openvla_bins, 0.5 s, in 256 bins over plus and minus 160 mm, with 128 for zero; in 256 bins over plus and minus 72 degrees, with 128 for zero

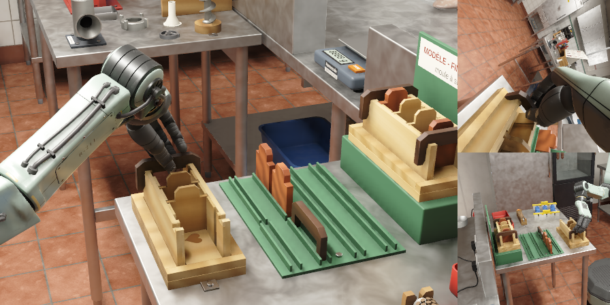R -109 11 1296, 39 71 59, -38 -45 80, 7, tips 19 43 149, 27 68 150, 5 69 150, -16 63 145. Base. Camera 694, 0 -89 -45

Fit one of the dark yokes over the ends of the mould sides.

128 130 129 128 128 128 24 127 114 132 129 139 132 128 131 129 128 131 129 128 128 128
